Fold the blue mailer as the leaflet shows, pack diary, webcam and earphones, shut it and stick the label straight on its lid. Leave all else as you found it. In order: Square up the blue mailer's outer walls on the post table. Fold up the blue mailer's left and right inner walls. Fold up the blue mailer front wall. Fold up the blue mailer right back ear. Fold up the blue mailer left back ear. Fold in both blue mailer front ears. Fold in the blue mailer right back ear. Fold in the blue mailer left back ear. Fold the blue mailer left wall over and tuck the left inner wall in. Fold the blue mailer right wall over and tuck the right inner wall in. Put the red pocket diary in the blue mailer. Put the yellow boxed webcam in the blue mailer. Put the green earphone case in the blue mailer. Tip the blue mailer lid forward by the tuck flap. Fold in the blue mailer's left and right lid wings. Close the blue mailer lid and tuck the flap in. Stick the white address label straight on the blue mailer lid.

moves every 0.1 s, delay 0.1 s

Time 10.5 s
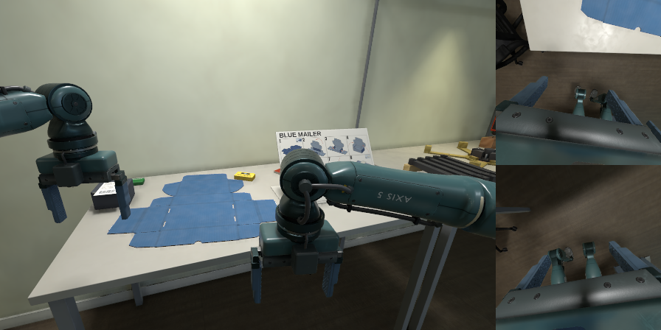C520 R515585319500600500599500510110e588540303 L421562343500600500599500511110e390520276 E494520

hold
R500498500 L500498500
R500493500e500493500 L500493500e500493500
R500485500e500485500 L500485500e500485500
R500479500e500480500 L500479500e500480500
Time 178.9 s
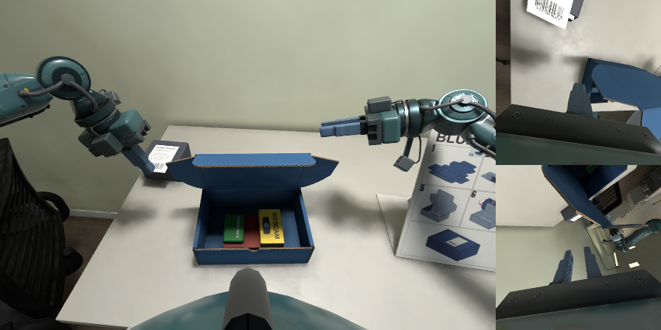C545 R534570347411537526466483407022e619559267 L443588335534594500594466502000e376541277 E500544

R505512503534475474500
R508513499532473474500
R511514494529470474500
R514516490527467474500
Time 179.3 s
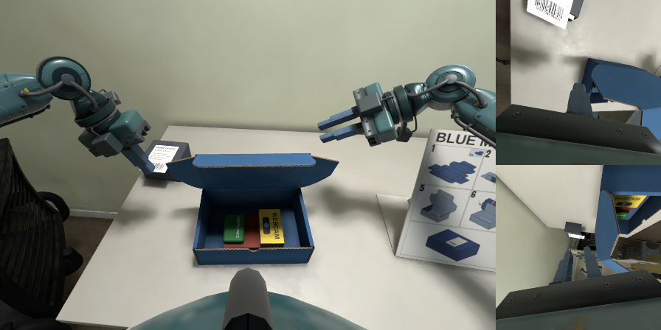C545 R536575349422559519508539408022e615558275 L443588335534594500594466502000e376541277 E500544

R518517487524465475500
R522518483521463476500
R526517480518460476500
R528516480515461478500
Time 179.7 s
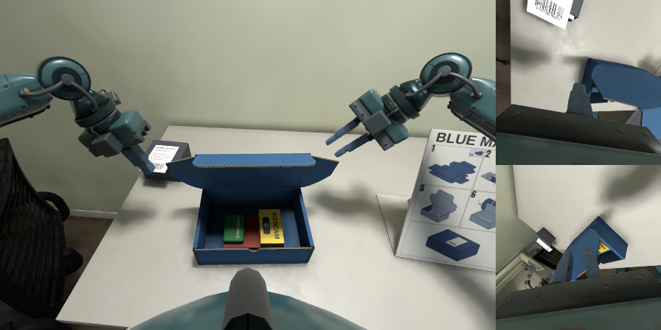C545 R544582343442581508567554448022e615555277 L443588335534594500594466502000e376541277 E500544

R525513483511467482500
R519509487506476487500
R510504493503487493500
hold
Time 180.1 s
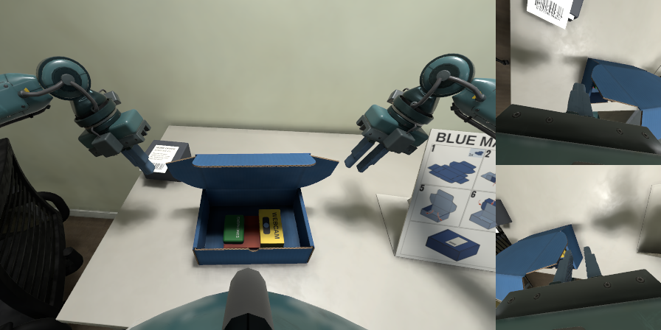C545 R554588336464593500593536497022e616553276 L443588335534594500594466502000e376541277 E500544

R500500500
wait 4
R499500501
hold
hold
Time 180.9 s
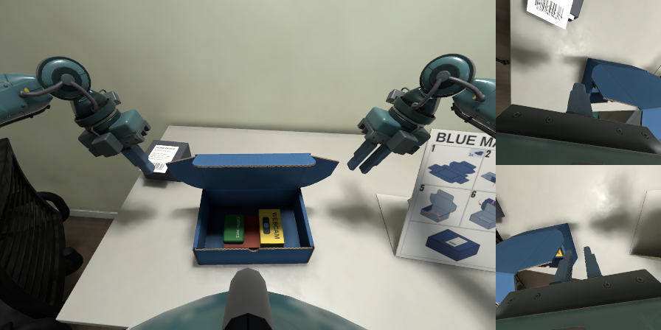C545 R555588336466594500594534501022e616553276 L443588335534594500594466502000e376541277 E500544

hold
R496500500500500502478 L504499500500500497500
R492499501500500504500 L508498500500500495500
R487498501500499506500e499499502 L510498500500500494500
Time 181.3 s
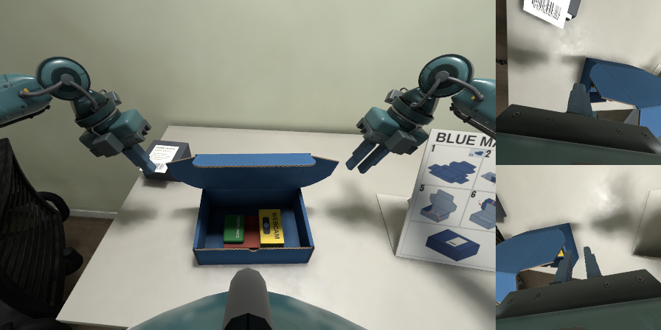C545 R554588336465594500594535501022e616553276 L443588335536593500593464502000e376541277 E500544

R484497502500499508500 L510498500500500494500
R486497502500500507500 L510498500500500494500
R490498501500500505500 L509497501501500494500
R495499500500500503500 L506498501
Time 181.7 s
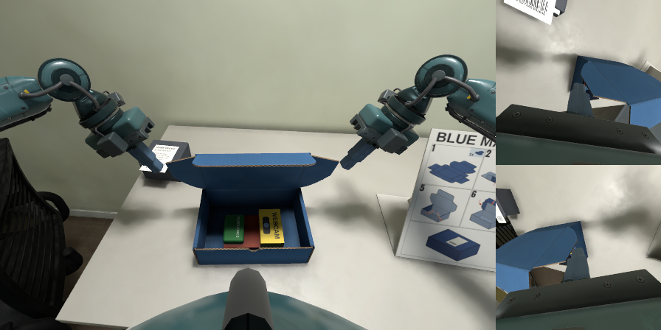C545 R548587336455590499590545502000e615553277 L448587335544590500590456502000e376542276 E500544

L502500500500500499500
hold
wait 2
R498500500 L501500500
R496500500 L504500500
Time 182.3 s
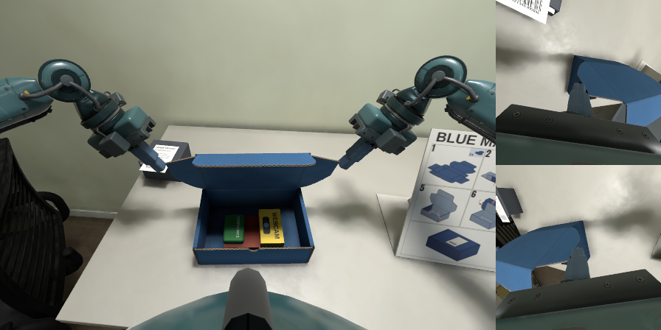C545 R547586336453588499588547502000e615554277 L449587335547588501588453501000e376543276 E500544

R495500500 L505500500
R495500500 L505500500e502496503
R500500500 L500500500e500500500
hold
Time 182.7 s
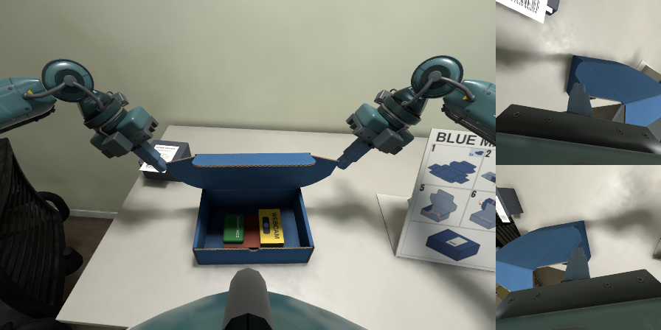C545 R546587337454589499589546501000e614554277 L451587335546589501589454502000e376542277 E500544

hold
hold
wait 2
R499501495 L501501495
R499502491 L502502491499500500500
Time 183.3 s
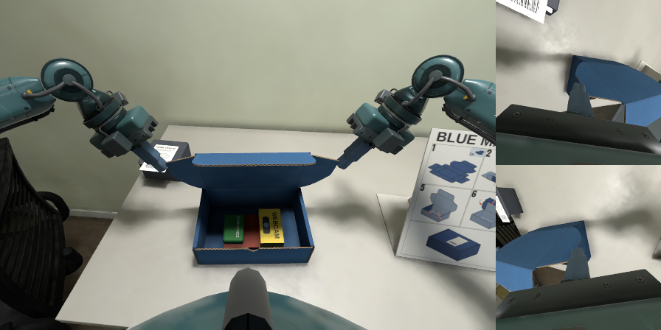C545 R546586337453588499588547502000e615554277 L450586335547588501588453501000e376543277 E500544

R498503489496500500500 L503503489496500499500
R496504488492500501500 L504504488493500499500
R493506487489499501500 L506506487489500500500
R491507486486499500500 L508507486486500500500
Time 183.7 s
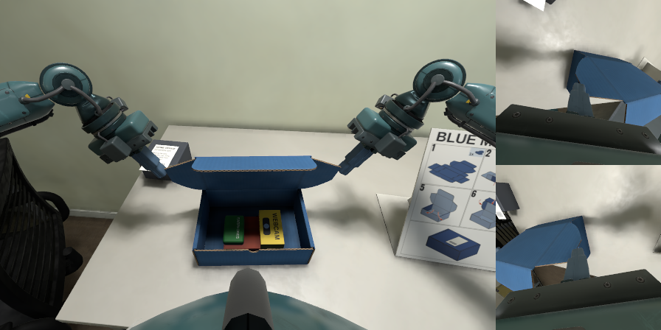C545 R546587333453588496589547499000e615554276 L451587332547588498588453504000e376543276 E500544

R488509485484500500500 L511508485484500499500
R486510484483500500500 L514510485482500499500
R483510485482500500500 L517510486482500500500
R480509488483500500500 L520509488483500500500
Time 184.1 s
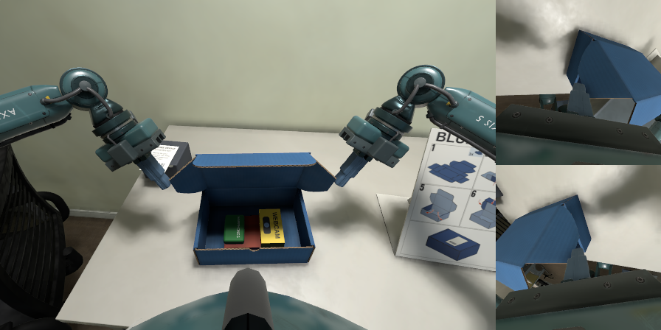C545 R542590326454585475589545489000e612556280 L455590324548585476588455515000e379545281 E500544

R478508491485499497500 L522508492485501502500
R475508494487498495500 L524507496487503505500
R476506499493497494500 L524505500492503506500
R480504502499497494500 L521504502498503506500
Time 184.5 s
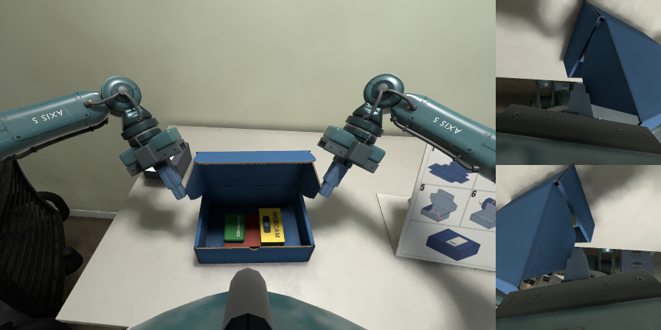C545 R534593321457579457590539481000e603559288 L463593321545579458589461523000e388548290 E500544

R487504501505497495500 L514505501505503505500
R492509497510498496500 L508509497511502504500e499493500
R496516493517499498500 L504515492518501502500
R499521490523500500500 L501520489523500501500
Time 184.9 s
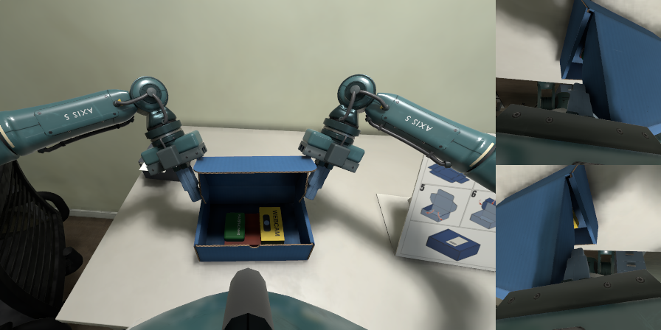C545 R527595321465583456594532486000e599559291 L470595321536583457593468518000e393547294 E500544

R500524489525500500500 L500523489525500501500
R500523491524500500500 L501522492524500500500
R500520494518500500500 L501519494517500499500
R501516496510500500500 L500514496509500500500
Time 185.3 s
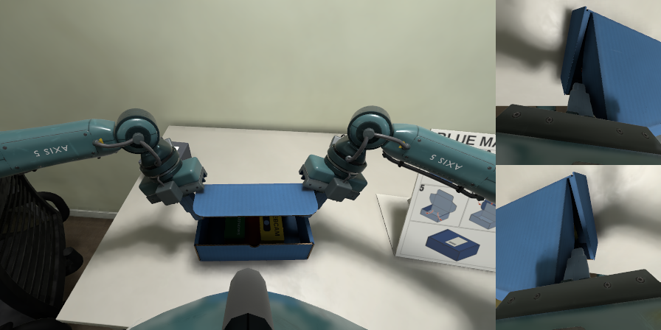C545 R527605317466594491594534499000e609561281 L471605316534594492594466505000e385548286 E500544

R507510495504500496500 L493508495504500505500
R515505494500500490500 L485503493501500510500
R521502492499500486500 L479501492500500513500
R523503491500500485500 L478503491499500514500
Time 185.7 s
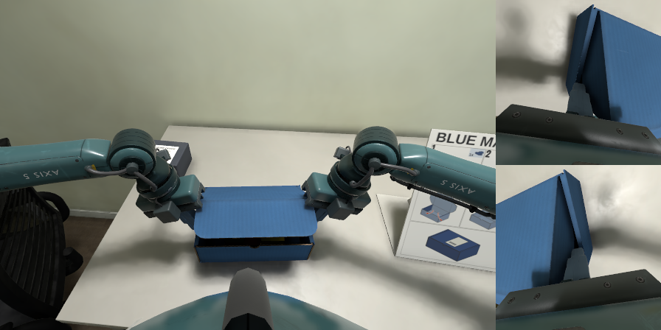C545 R530609314473596500596527502000e611562278 L467609313527596501596473502000e383548284 E500544

R518505491500500487500 L483505491499500513500
R511509490500500490500 L490509490500500511500
R504517488500500494500 L496516488500500507500e505503505
R501523487500500497500 L500522487e505507503
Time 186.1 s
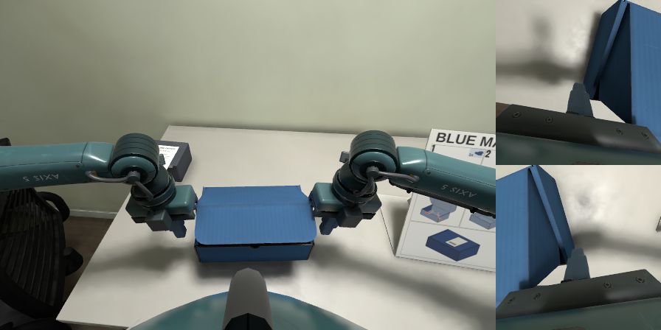C545 R537612310492600500600508502000e611560279 L460612309508600500600492502000e384546286 E500544

R500521490 L501520489
R500515494 L500514493
R500508497499500499500 L500507498
hold
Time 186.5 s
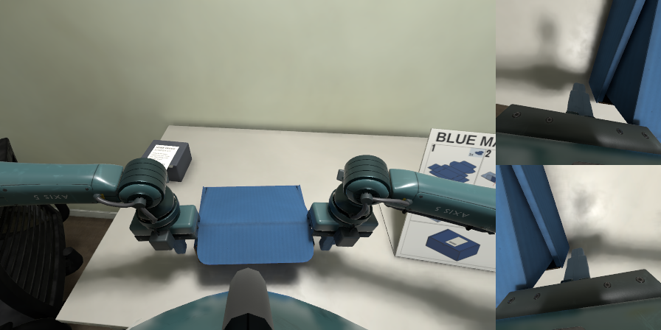C545 R538619306494600501600506502000e611564277 L460619305506600500600494502000e385549286 E500544

L500500500
hold
R500499501500500500540 L500499501
R501492505500500500540 L499493504500500501500
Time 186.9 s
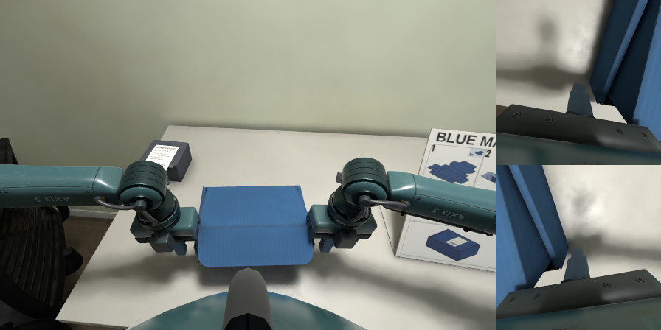C545 R538620305494600500600506502000e611564278 L460620304506600500600494502000e385549286 E500544

R503483510500500500540 L497486508
R508472518500500502540 L495477514500500499500
R512463524500501504540 L491471519500500497500
R514457526498506504533 L486471525499500494500
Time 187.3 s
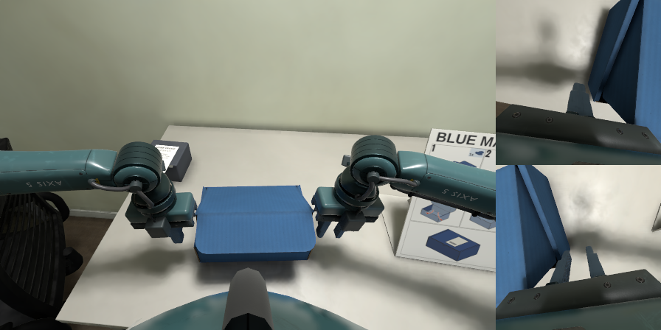C545 R540611311492600500600508502033e612560278 L458612309507600500600493502000e384546286 E500544

R513452524497512504500e502477505 L484474531498500492500
R509445519495519501500 L487482539497500490500
R503441514493526497500 L491491546495499489500
R494443511493530496500e484468523 L493496550494499488500
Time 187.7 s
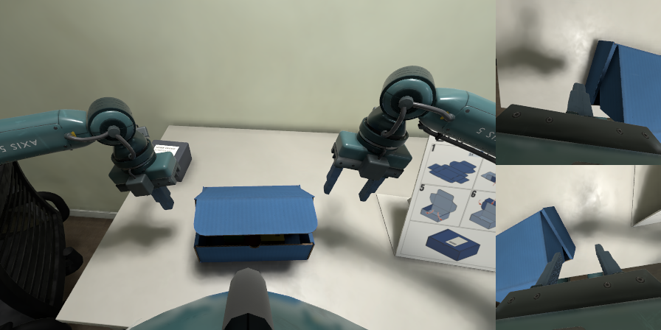C545 R545588321489599496597510478062e613551281 L452602325520598497598480503000e380542282 E500544

R484448509494533496500e482457522 L495497550494499488500e507504506
R466465503497535496500e475466524 L497497549494498488500
R448483497499536496500e464479529 L502500548493498488500
R440493494500536496500e457486530 L519510536493494486500
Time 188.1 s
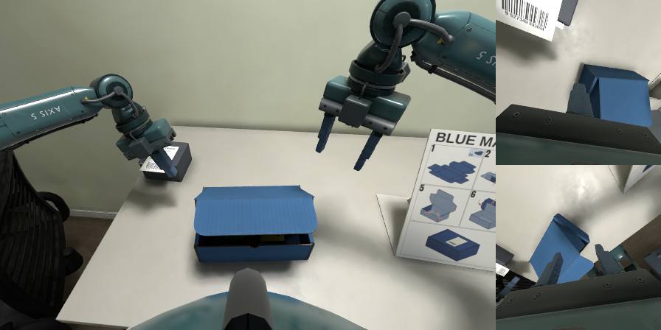C545 R534569324492600494574502433062e604536291 L450601347539591488592462508000e387545289 E500544

R438494493501537496500e452486528 L537518522494490483500
R439494493502537496500e448484524 L545523511494489483500
R441494493502535496500 L546523506494489485500
R452496494501528497500 L539520504496490488500
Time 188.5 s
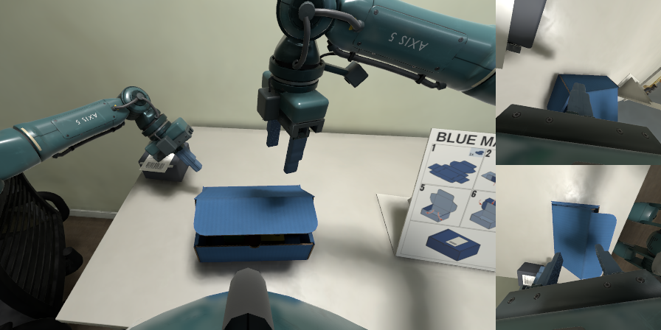C545 R507566320497600499528500404062e583528303 L466608355562577486578442525000e398554296 E500544

R466497496501521498500 L528514502497492491500
R483499498501511500500 L515507501
L504502500500499499500
R501500500500500500500 L501500500
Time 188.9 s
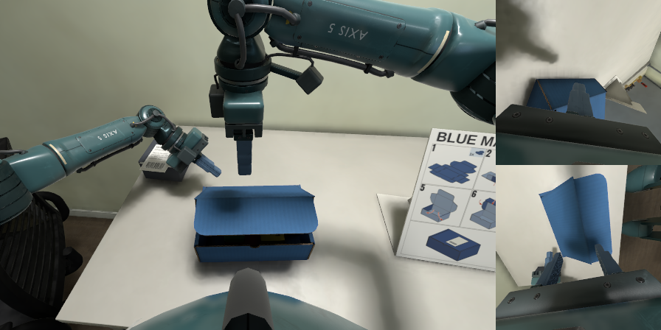C545 R494565319500600500502500400062e567524307 L476614356571570489569436534000e403561296 E500544

L500500500
hold
R500501500 L500500499
R499506497 L505502496
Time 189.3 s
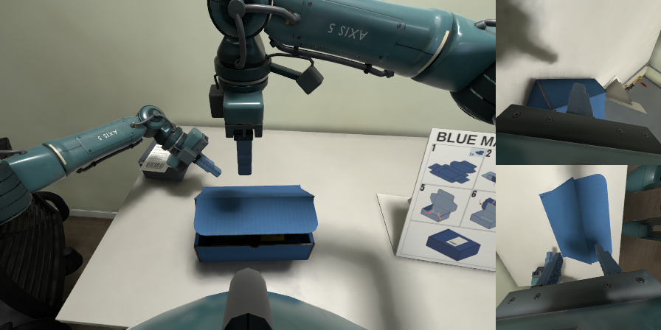C545 R494565319500600500502500400062e567524307 L476613356571570489569436534000e403561296 E500544

R499513494 L511505493
R499521491 L518509488
R499527489 L521510485500499500500
R498529487 L517508486
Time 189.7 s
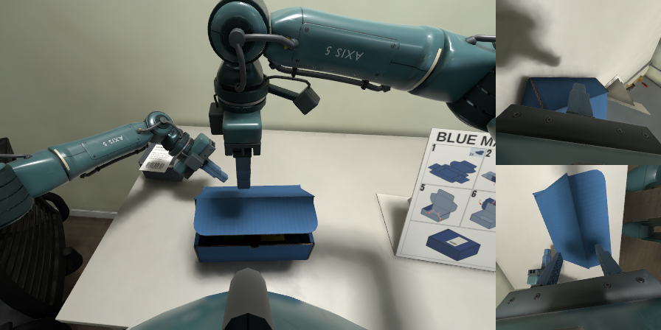C545 R494572316500600500502500400062e568527307 L482616352571570489569436534000e403563296 E500544

R498529487 L510505489
R498523489 L505503492
R499516493 L503502494
R499509496500499500500
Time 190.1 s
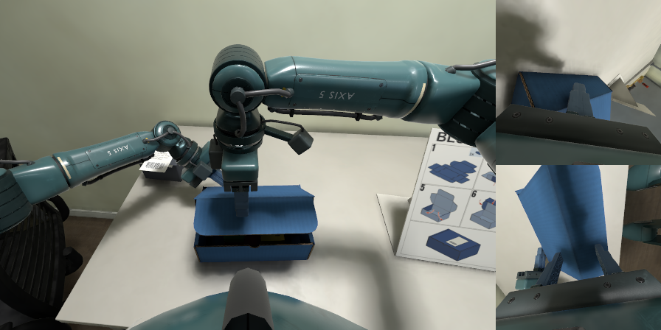C545 R493582311500600500502500400062e568533308 L486618348571570490568436535000e403564295 E500544

hold
hold
hold
R500510500
R500521501502500500500
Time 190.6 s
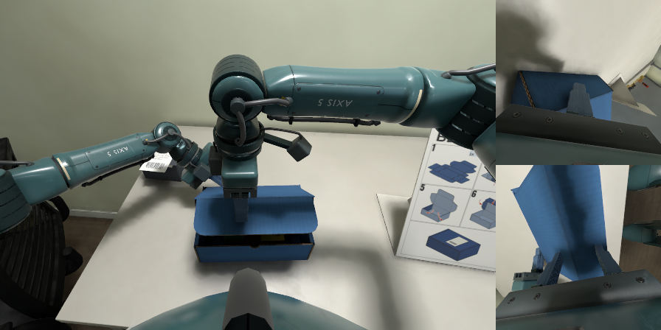C545 R493584310500600500503500400062e568534308 L486618348571570490568436535000e402565295 E500544

R501524502511500500500
R501521504520500501500
R500518507519500501500
R500517509513500501500
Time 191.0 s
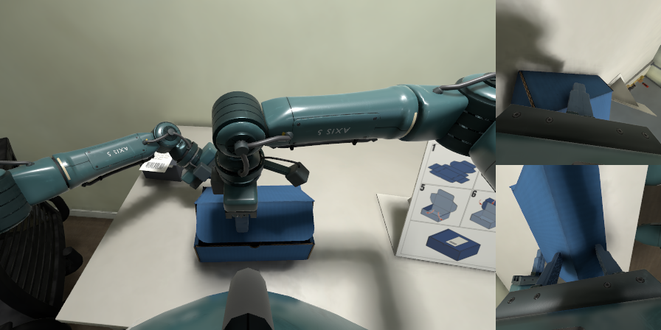C545 R493594310499599516503516401062e568537308 L486618348571570490568436535000e402565295 E500544

R500515509507500500500
R500512509
R500511507502500500500
R500510505503500500500
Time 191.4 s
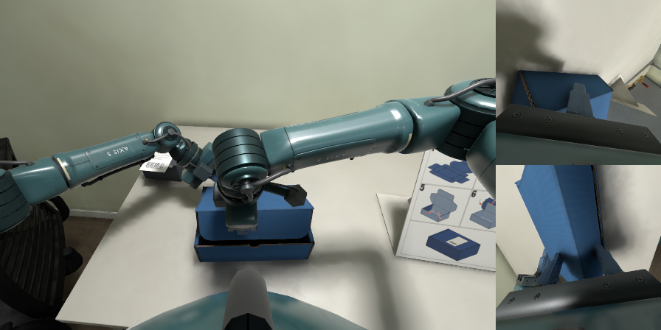C545 R493600314499596528503528404062e568539308 L486618348571570490568436534000e402565295 E500544

R500507502503501500500
R500505501504501500500
R500508498510500500500
R500511494512500500500
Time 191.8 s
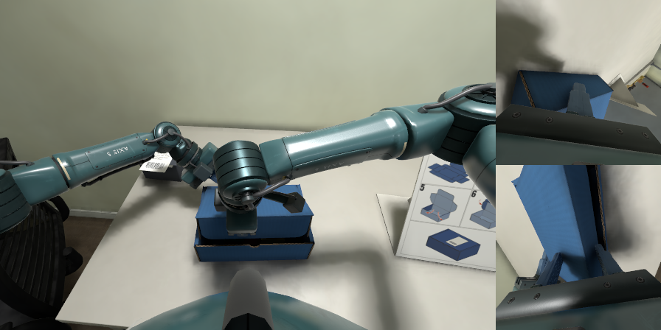C545 R493603314499595532503532405062e567540308 L486618348571570490568436534000e402565295 E500544

R500509492499500500500
R501507490482500499500
R501505491468500499500
R500503492463500499500
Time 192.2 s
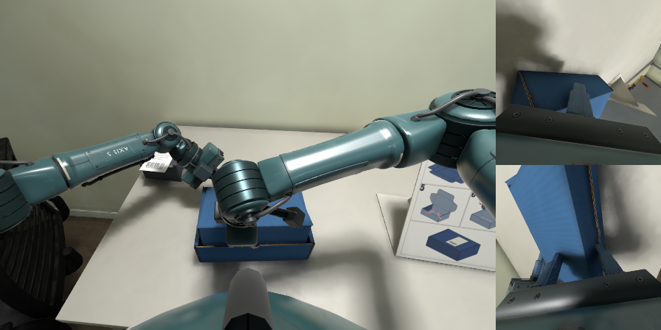C545 R493606312499594535503535406063e567543308 L486618348571570490568436534000e402565295 E500544

R500505494475500500500
R500509496 L500500501
R500510497 L500500503
R500509498 L499499507
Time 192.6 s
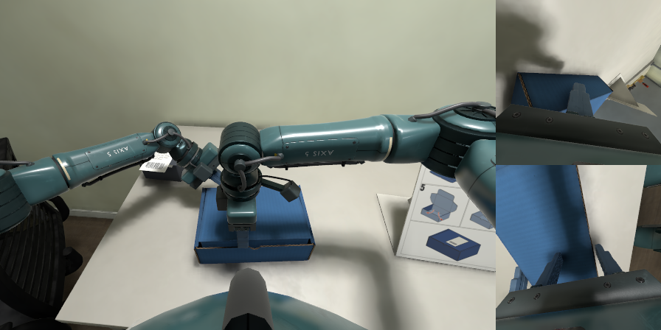C545 R493609309500600496503496400062e568547308 L486619348571570490568436535000e402565295 E500544

R499509499 L495496508
R499508499 L492494507
R500505499 L493496504
L497499502
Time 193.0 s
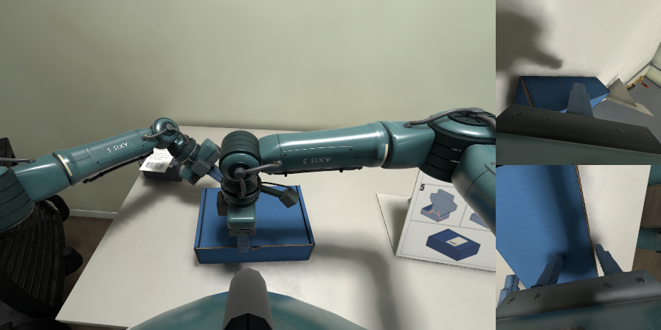C545 R493612309500600496503496400062e568548307 L484617351571570490568436535000e403564295 E500544

R500502499
hold
hold
R500496500 L493492500503503503500
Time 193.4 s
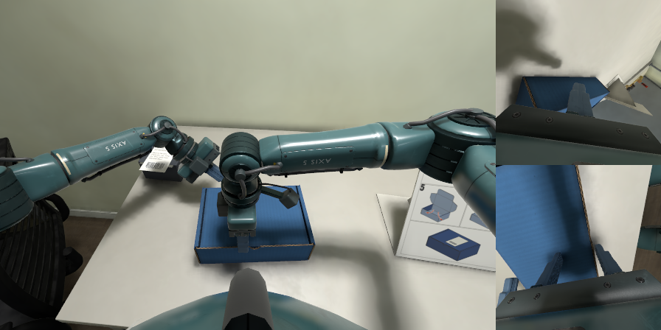C545 R493613309500600496503496400062e568549307 L484617351571570490568436535000e403564295 E500544

R501489501500500500500 L485482499506506507500e490480501
R502485502502500500500 L475472499509509511500e485470500
R502485502502500500500 L470467499512511514500
R502485502502500500500 L474471500510510512500
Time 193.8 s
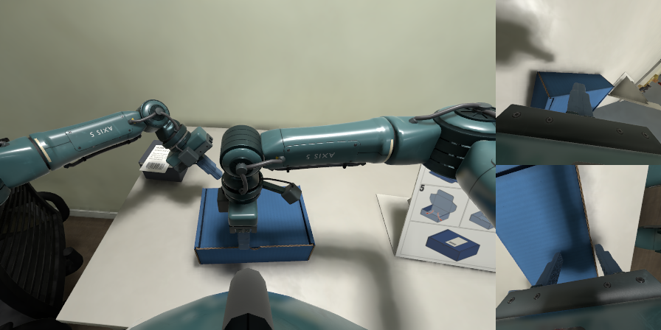C545 R494609309500600497503497400062e569547308 L477610351563577491577440523000e399557295 E500544

R501486502502500500500 L481480500507507509500
R501492501 L490490500504504505500
L497497499
L500500500
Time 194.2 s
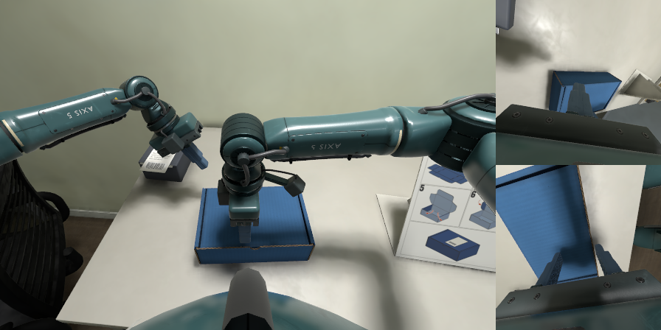C545 R494604310500600500503500400062e569544308 L469600351551586494586450507000e395548295 E500544

hold
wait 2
B499499504
B497495515
B493490530
